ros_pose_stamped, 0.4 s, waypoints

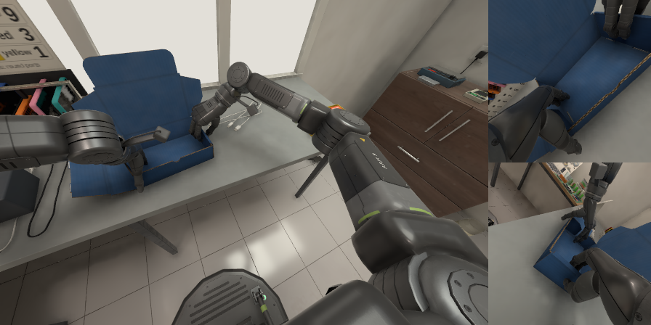R 607 -109 43, 12 17 -98, -20 97 14, 3, tips 16 42 120, 24 60 124, 7 60 123, -10 43 56, -22 42 51. L 525 93 26, -17 4 -98, -99 -2 17, 96, tips 6 5 123, 21 -103 125, 2 -110 124, -11 -100 123, -28 -103 103. Base. Head -24 40. Camera 183 -36 446, 53 -31 -79, -40 -91 9
right_pose: {position: {x: 0.6069, y: -0.1085, z: 0.0432}, orientation: {x: -0.094, y: 0.990, z: 0.079, w: 0.067}}
right_gripper: {position: 0.0025}
right_thumb: {thumb_x: 0.0161, thumb_y: 0.0421, thumb_z: 0.1201}
right_index: {index_x: 0.0238, index_y: 0.0596, index_z: 0.1241}
right_middle: {middle_x: 0.0070, middle_y: 0.0595, middle_z: 0.1235}
right_ring: {ring_x: -0.0104, ring_y: 0.0427, ring_z: 0.0560}
right_little: {little_x: -0.0219, little_y: 0.0418, little_z: 0.0509}
left_pose: {position: {x: 0.5245, y: 0.0933, z: 0.0262}, orientation: {x: 0.711, y: -0.698, z: -0.075, w: 0.044}}
left_gripper: {position: 0.0960}
left_thumb: {thumb_x: 0.0063, thumb_y: 0.0050, thumb_z: 0.1233}
left_index: {index_x: 0.0209, index_y: -0.1032, index_z: 0.1251}
left_middle: {middle_x: 0.0019, middle_y: -0.1095, middle_z: 0.1242}
left_ring: {ring_x: -0.0115, ring_y: -0.1000, ring_z: 0.1227}
left_little: {little_x: -0.0280, little_y: -0.1030, little_z: 0.1030}
base: {forward: 0.0000, left: 0.0000, turn_left: 0.000}
head: {pan: -0.420, tilt: 0.699}

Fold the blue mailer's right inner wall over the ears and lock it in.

right_pose: {position: {x: 0.6052, y: -0.1053, z: 0.0251}, orientation: {x: -0.095, y: 0.992, z: 0.062, w: 0.063}}
right_gripper: {position: 0.0000}
right_thumb: {thumb_x: 0.0192, thumb_y: 0.0681, thumb_z: 0.1072}
right_index: {index_x: 0.0211, index_y: 0.0447, index_z: 0.1177}
right_middle: {middle_x: 0.0050, middle_y: 0.0457, middle_z: 0.1167}
right_ring: {ring_x: -0.0106, ring_y: 0.0427, ring_z: 0.0565}
right_little: {little_x: -0.0215, little_y: 0.0417, little_z: 0.0509}
left_pose: {position: {x: 0.5232, y: 0.0912, z: 0.0229}, orientation: {x: 0.706, y: -0.702, z: -0.083, w: 0.050}}
left_gripper: {position: 0.0923}
left_thumb: {thumb_x: 0.0031, thumb_y: 0.0039, thumb_z: 0.1223}
left_index: {index_x: 0.0211, index_y: -0.1048, index_z: 0.1240}
left_middle: {middle_x: 0.0011, middle_y: -0.1045, middle_z: 0.1259}
left_ring: {ring_x: -0.0084, ring_y: -0.1000, ring_z: 0.1228}
left_little: {little_x: -0.0285, little_y: -0.1037, little_z: 0.1028}
